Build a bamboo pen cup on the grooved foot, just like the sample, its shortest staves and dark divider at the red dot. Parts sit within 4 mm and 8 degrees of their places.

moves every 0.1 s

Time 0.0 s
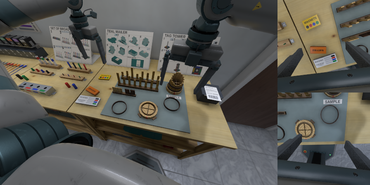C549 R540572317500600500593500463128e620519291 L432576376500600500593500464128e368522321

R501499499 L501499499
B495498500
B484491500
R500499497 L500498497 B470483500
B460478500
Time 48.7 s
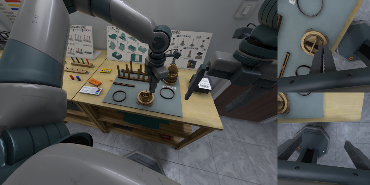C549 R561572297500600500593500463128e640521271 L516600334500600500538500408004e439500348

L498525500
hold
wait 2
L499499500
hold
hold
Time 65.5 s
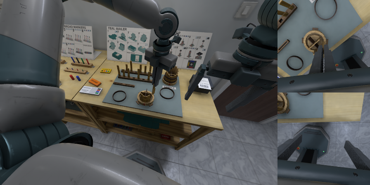C549 R561572297500600500593500463128e640521271 L520590337500600500571500430004e440493343

L496548500e510523514
L496541500e509519511
L498524499
L498512498
hold
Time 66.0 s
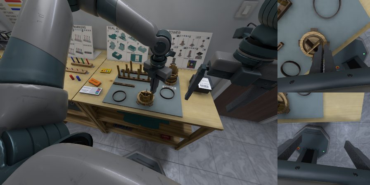C549 R561572297500600500593500463128e640521271 L519603337500600500571500430004e442499347

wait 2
L499499500
L497499500
L495500501
L495502500
L496503500
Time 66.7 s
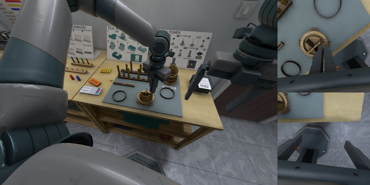C549 R561572297500600500593500463128e640521271 L518603337500600500571500429004e441499347

L498503499499500500500
L499503498
L500503498
L500504498
L499505499
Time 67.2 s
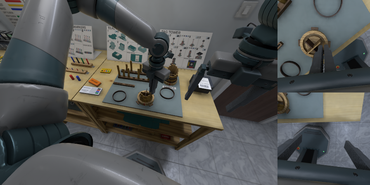C549 R561572297500600500593500463128e640521271 L518605337500600500571500429004e442501348

L499506499
L499507499
L499507499
L500505499
hold
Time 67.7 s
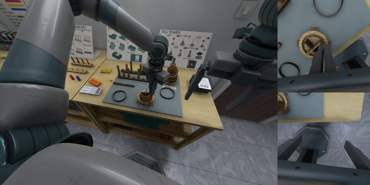C549 R561572297500600500593500463128e640521271 L517608337500600499571499429004e442502349

hold
hold
L499500499500500500510
hold
hold
L500499499
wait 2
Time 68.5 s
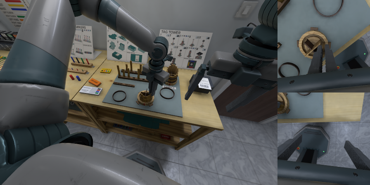C549 R561572297500600500593500463128e640521271 L518608337500600499571500429015e442503349

hold
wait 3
L499496499
L499486499
L498473502501501500500e492487493
L493462510501503500500e483485491
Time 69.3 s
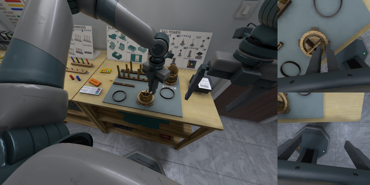C549 R561572297500600500593500463128e640521271 L517603337500600500570500429014e441501348

L486460522501505500508e473489492
L475470541500511500500e461504498
L465484558500517500500e455517504
L458494570500523500500e454527507
L455499575500528500500e457530507
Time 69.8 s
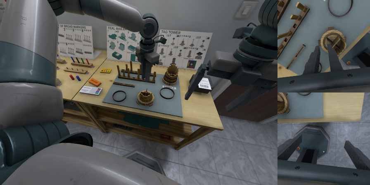C549 R561572297500600500593500463128e640521271 L506594357501600499555499416022e426502347

L455500575501530500500e463530506
L455500575501532500500e470528505
L455500575502532500500e477527505
L455500576502532500500e484525505
L455500576502531501500e491524506
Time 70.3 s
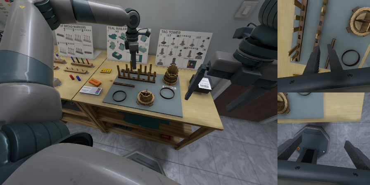C549 R561572297500600500593500463128e640521270 L488594388501600499514499401022e413513348

L455500575501530501500e499522508
L457500572501526501500e505521509
L461500566501521500500e510519510
L471502550502514500500
L482503532502509500500
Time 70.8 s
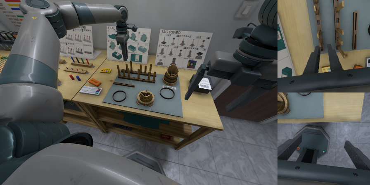C549 R561572297500600500593500463128e640521270 L472595414501600498482499402022e413521351

L492503515
hold
hold
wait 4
L501498498
hold
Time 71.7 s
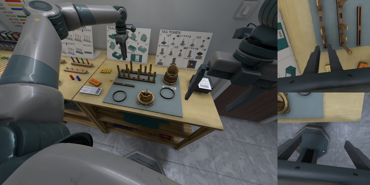C549 R561572297500600500593500463128e640521270 L470596416501600500480500402022e414523352

hold
hold
L501505498
L502513498
L502527498500499501500
L501536498e504516505
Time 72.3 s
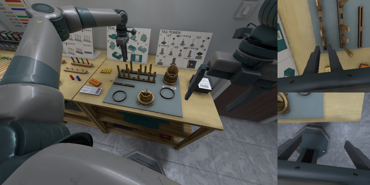C549 R561572297500600500593500463128e640521271 L471601416500600500480500402022e414524352

L500535498
L500528498
L500516499
hold
hold
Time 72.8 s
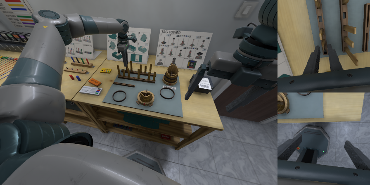C549 R561572296500600500593500463128e640521270 L471610416500600500481500402022e414529354

L500499499500500500478
hold
hold
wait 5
L500499498
hold
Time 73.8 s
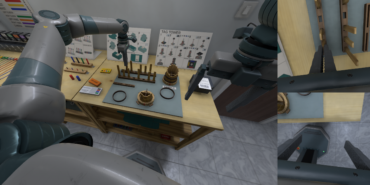C549 R561572297500600500593500463128e640521270 L471610416500600500481500402004e414529354

hold
L499486498
L500472498
L501448495500501500500e502477494
L504431488500504500500e502468491
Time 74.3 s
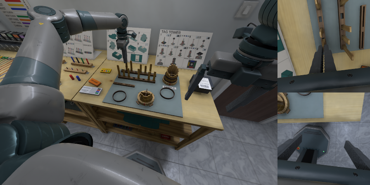C549 R561572296500600500593500463128e640521270 L471601415500600500480500402004e414526353

L511425469500509500500e496463487
L518431449500516500500e490464484
L523452431500523500500e485472484
L526472422500529500500
L527489417499532500500
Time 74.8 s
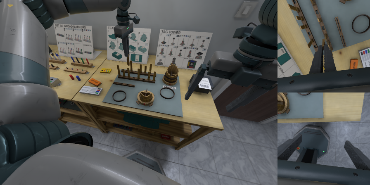C549 R561572297500600500593500463128e640521271 L479579394500600501455501411004e408512346

L529496415499534500500
L529499415499534500500e499492496
L529499414499534500500e505490498
L529500414499534500500e512489500
L529500416499532500500e517489502
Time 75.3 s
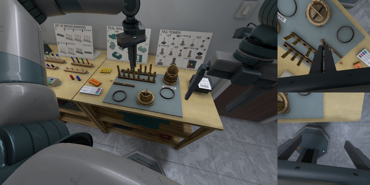C549 R561572297500600500593500463128e640521271 L491579360500600501419501441004e407508344

L525500426499527500500e520489502
L521502439498520500500e520491503
L513512460498512500500
L507526478
L504546491
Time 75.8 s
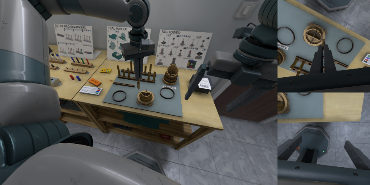C549 R561572297500600500593500463128e640521271 L498583341499600500408499461004e413506345

L504560497e511530517
L504558497e512527515
L504545498
L503526498
hold
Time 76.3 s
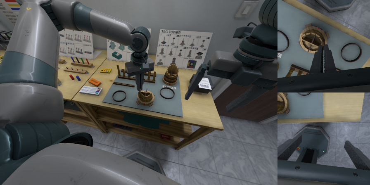C549 R561572297500600500593500463128e640521271 L499602341499600500408499461004e417515350

hold
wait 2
L501500499
L502501498501501500500
L503502498
L503503498
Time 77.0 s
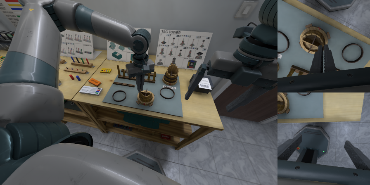C549 R561572297500600500593500463128e640521271 L500603340500600501408500462004e418515351

L501503498500501500500
L499503498
L498503498
L499504498
L500505499
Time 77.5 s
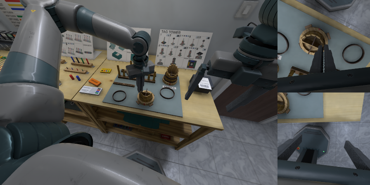C549 R561572297500600500593500463128e640521271 L500605340500600500407500462004e419516351

L500506499
L500507499
L500507499
L500505499
hold
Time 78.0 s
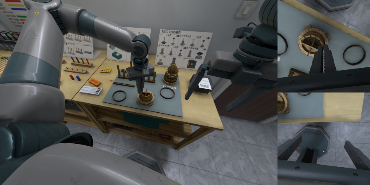C549 R561572297500600500593500463128e640521271 L500608340499600500407500462004e419518352

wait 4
L499500499
hold
hold
L500500500500500500510
hold
hold
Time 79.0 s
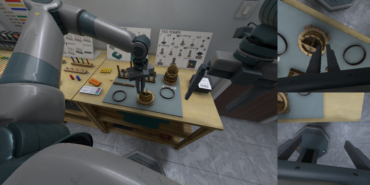C549 R561572297500600500593500463128e640521271 L500608340500600500407500462014e419519352

L499499499
hold
hold
L500492499
L500481499
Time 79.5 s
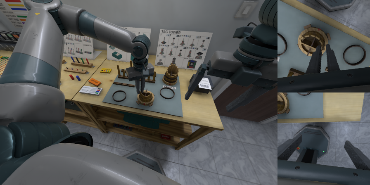C549 R561572297500600500593500463128e640521271 L500608340500600500407500462014e419518352

L497469504500497499500
L492462513500493499500e484482489
L483467529500484499508
L473479549500475500500
L464491564500467500500
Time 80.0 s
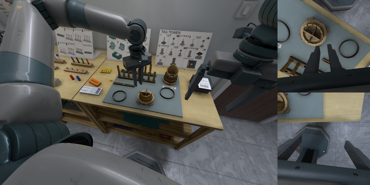C549 R561572297500600500593500463128e640521271 L496596348501600500414501450022e412514348

L460497574500463500500e469511492
L457499576500461500500e474511493
L457499577500461501500e481509495
L458499575500462501500e488509498
L460500573501463501500e495509501
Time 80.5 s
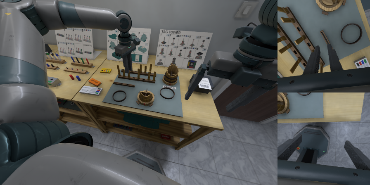C549 R561572297500600500593500463128e640521271 L479595378501600499451500413022e401518345

L466500562501468501500e499507502
L475500544501477501500
L486499524501487501500
L494499510
hold
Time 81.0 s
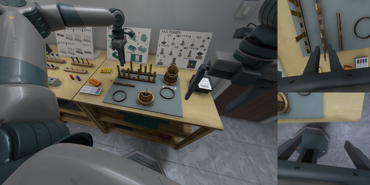C549 R561572297500600500593500463128e640521270 L469596396500600499480499402022e400520346

hold
L501499499501500500500
hold
L501500499
L502504499
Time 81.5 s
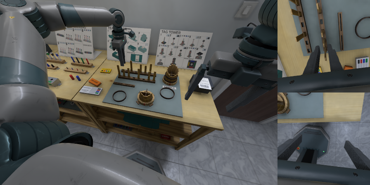C549 R561572297500600500593500463128e640521270 L469596396500600500480500402022e400520346

L503511498
L503522498
L502531499
L500531499e503512505
L500525499
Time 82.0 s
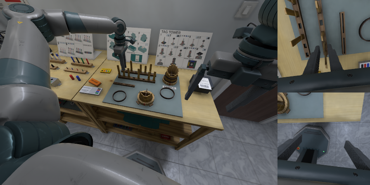C549 R561572297500600500593500463128e640521270 L470606396500600500480500402022e401524347

L500513499
hold
L500501499
L500500499500500500478
hold
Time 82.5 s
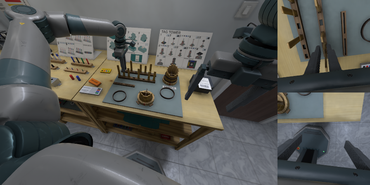C549 R561572297500600500593500463128e640521270 L470608396500600500480500402005e401525347

hold
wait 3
L500486499
L500471499
L500447499
L501430497e504471492
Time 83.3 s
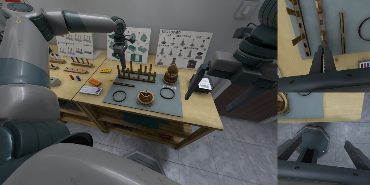C549 R561572297500600500593500463128e640521270 L470601396500600500480500402004e401523346

L507420491500495500500e508465491
L515421482500489500500e513461491
L530439466500477501500e518463492
L544460451500467501500e524465494
L555481440499459500500e530468496
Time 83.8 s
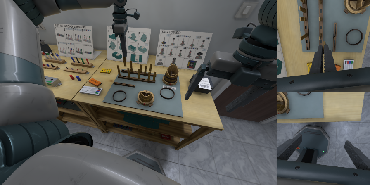C549 R561572297500600500593500463128e640521271 L478574388500600501501501400004e405508343

L559492435499455500500e534469497
L560497434499454499500e539469497
L560499433499453499500e544468495
L560500433499453499500e550466493
L560501433499454499500e555466490
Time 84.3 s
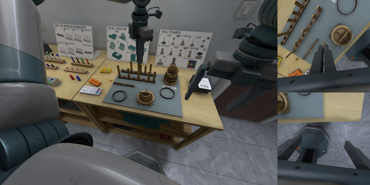C549 R561572297500600500593500463128e640521271 L502572362500600501560501420004e420494340

L557502436499456499500e557467487
L552506442499460499500e556471486
L538521457499470499500
L524538473499481499500
L508559487e524517514
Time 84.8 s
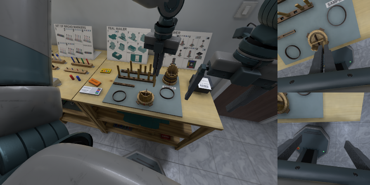C549 R561572297500600500593500463128e639521271 L521578342499600501591501459004e440483337

L499569495e518525520
L496563497e514524518
L496547497
L498527498
hold
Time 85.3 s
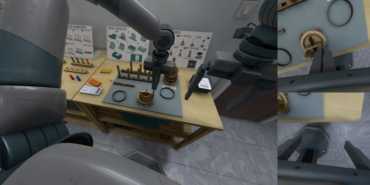C549 R561572297500600500593500463128e640521271 L520600341500600500592500462004e446491342

hold
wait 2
L499499499
L497500499
L494501500
L494502500
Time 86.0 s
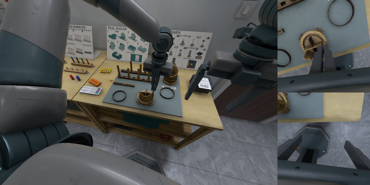C549 R561572297500600500593500463128e640521271 L520601341500600500592500462004e446492343

L495503500
L498503499
L500503498
L501503498
L500504498
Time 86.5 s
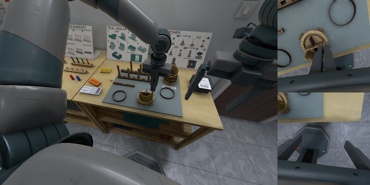C549 R561572297500600500593500463128e640521271 L519603341500600501592500462004e446492343

L499505499
L499506499e499510507
L499507500e498514509
L499507500e497516510
Le498513508
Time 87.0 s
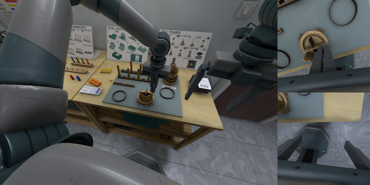C549 R561572297500600500593500463128e640521271 L519606341500600500592500462004e445496345

hold
L500500499
hold
hold
hold
L499499499500500500510
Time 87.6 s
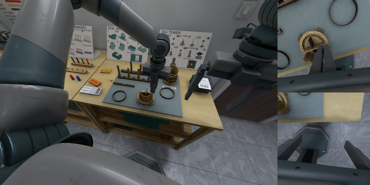C549 R561572297500600500593500463128e640521271 L519607341500600500592500462004e445498346

hold
hold
hold
hold
hold
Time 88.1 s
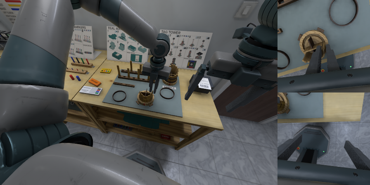C549 R561572297500600500593500463128e640521271 L519607341500600500592500462014e445497346

L499496499
L499485499
L499474502500502500500
L498467512500507499500
L496470527500516500508
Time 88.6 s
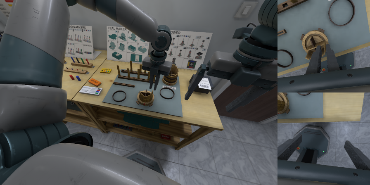C549 R561572297500600500593500463128e640521271 L519599343500600500591500458014e442495345

L493480550500529500500e479518509
L490491569500539500500e482530515
L488497581500546500500e484537518
L487499585501549500500e490538518
L487500585501550500500e497537517
